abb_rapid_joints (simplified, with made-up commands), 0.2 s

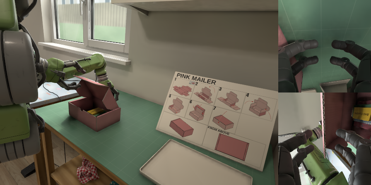R joints -73 -41 57 102 86 104 25, 387 53 215, 92 2 -40, -40 -1 -92, 46, tips 18 -32 147, 18 31 147, -18 31 147, -18 -32 147. L joints -7 11 35 56 52 -112 -133, 599 70 19, 14 -29 -95, 99 6 13, 23, tips 19 19 131, 18 -19 130, -18 -20 131, -18 19 130. Torso joints 638. Base. Camera 8 -584 417, 75 57 -33, 63 -77 9
T_ROB_R: MoveAbsJ [-73.0,-40.8,56.5,102.1,86.2,104.0,24.8], v10, fine, tool0;
T_ROB_R: g_MoveTo 46.2;
T_ROB_R: Set_thumb [18.3,-31.5,146.6];
T_ROB_R: Set_index [18.4,30.7,146.5];
T_ROB_R: Set_middle [-18.4,30.7,146.8];
T_ROB_R: Set_ring [-18.4,-31.7,146.9];
T_ROB_L: MoveAbsJ [-6.6,11.3,34.8,56.1,51.9,-111.6,-133.0], v10, fine, tool0;
T_ROB_L: g_MoveTo 22.7;
T_ROB_L: Set_thumb [18.5,19.4,130.5];
T_ROB_L: Set_index [18.4,-19.3,130.4];
T_ROB_L: Set_middle [-18.4,-19.8,130.8];
T_ROB_L: Set_ring [-18.4,18.9,130.3];
Set_torso [638.2];
Set_base [0.0,0.0,0.0];

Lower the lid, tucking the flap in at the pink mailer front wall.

T_ROB_R: MoveAbsJ [-69.7,-39.9,65.1,100.3,89.5,115.9,10.7], v200, fine, tool0;
T_ROB_R: g_MoveTo 46.0;
T_ROB_R: Set_thumb [18.3,-31.7,146.7];
T_ROB_R: Set_index [18.4,30.8,146.5];
T_ROB_R: Set_middle [-18.4,31.5,146.7];
T_ROB_R: Set_ring [-18.4,-30.9,147.1];
T_ROB_L: MoveAbsJ [-6.6,11.3,34.8,56.1,51.8,-111.6,-133.0], v10, fine, tool0;
T_ROB_L: g_MoveTo 22.4;
T_ROB_L: Set_thumb [18.5,19.7,130.1];
T_ROB_L: Set_index [18.4,-19.0,130.3];
T_ROB_L: Set_middle [-18.4,-18.9,130.8];
T_ROB_L: Set_ring [-18.4,18.9,130.2];
Set_base [0.0,0.1,0.0];
